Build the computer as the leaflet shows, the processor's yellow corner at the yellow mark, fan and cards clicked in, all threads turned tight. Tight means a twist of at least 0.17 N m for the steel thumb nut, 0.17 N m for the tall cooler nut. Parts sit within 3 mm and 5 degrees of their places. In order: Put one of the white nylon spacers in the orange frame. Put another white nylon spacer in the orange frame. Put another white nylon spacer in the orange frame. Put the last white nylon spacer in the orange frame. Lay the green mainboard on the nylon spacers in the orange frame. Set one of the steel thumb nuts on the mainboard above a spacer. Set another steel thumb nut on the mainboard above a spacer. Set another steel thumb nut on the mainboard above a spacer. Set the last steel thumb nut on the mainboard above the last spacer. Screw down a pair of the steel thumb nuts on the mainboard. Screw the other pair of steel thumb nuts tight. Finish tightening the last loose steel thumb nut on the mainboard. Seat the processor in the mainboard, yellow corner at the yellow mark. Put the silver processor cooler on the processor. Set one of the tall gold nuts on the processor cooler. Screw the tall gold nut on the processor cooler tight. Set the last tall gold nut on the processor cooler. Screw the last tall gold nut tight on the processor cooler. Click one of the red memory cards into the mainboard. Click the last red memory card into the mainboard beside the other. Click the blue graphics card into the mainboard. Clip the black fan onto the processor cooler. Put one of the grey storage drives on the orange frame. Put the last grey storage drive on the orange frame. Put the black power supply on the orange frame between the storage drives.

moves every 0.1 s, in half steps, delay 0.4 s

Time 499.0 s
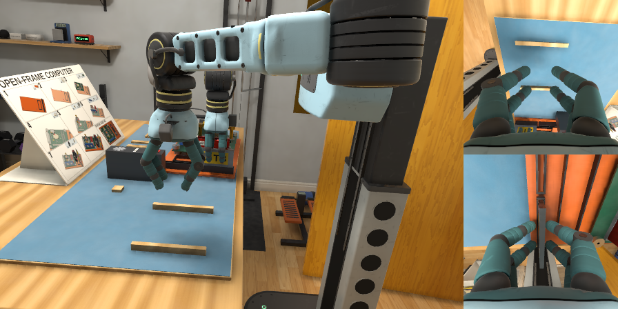C521 R494580464502600504504496600014t518485631i519515631m481515631r481485631e497507536 L479563385500600501400500498031t519524631i519477631m481476631r481524631e540498340

R494490587500580500500
R494498591500584500500
R494500593500586500500
R492500591500586500500
R492500591500586500500e551496575
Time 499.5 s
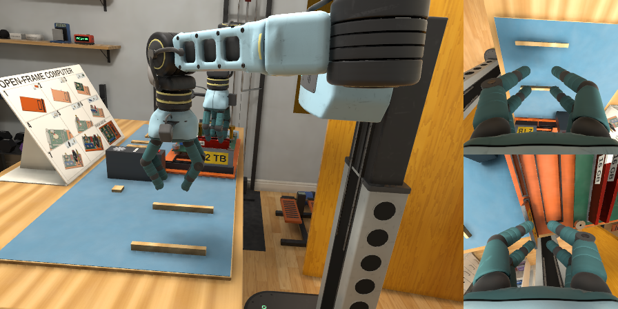C521 R493566469502600503524497597019t518482631i519518631m481517631r481482631e500501545 L479563385500600501400500498031t519524631i519477631m481476631r481524631e540498340

R492500591500586500500e555494570
R494500591502586500500
R494500593502586500500
R494500591502586500500
R494500591502584500500
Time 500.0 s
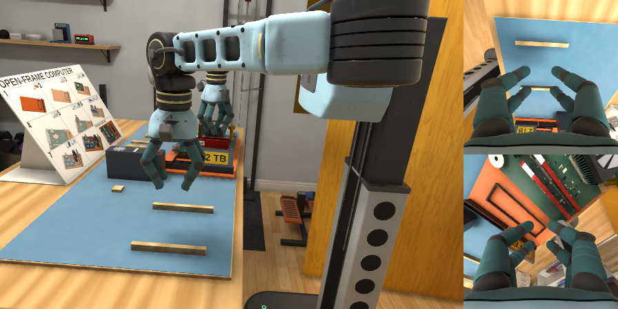C521 R491566490503600500579498561019t518482631i519518631m481517631r481482631e509501563 L479563385500600501400500498031t519524631i519477631m481476631r481524631e540498340

R494500591502584500500
R494500591502584500500
R494500591502586500500
R494500591502586502500
R494500589502586502500
